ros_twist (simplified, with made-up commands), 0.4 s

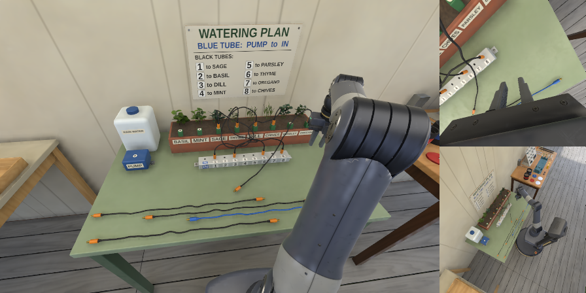R 500 -276 176, 6 -1 -100, -35 -94 -1, 25. Base. Head -6 41. Camera 25 144 609, 75 -7 -66, -10 -100 0

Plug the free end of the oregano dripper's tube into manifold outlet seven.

twist: {linear: {x: -0.016, y: 0.175, z: -0.079}, angular: {x: 0.24, y: 0.54, z: -0.44}}
gripper: {position: 0.025}
cmd_vel: {linear: {x: 0.000, y: 0.000}, angular: {z: 0.000}}
head: {pan: 0.00, tilt: 0.00}
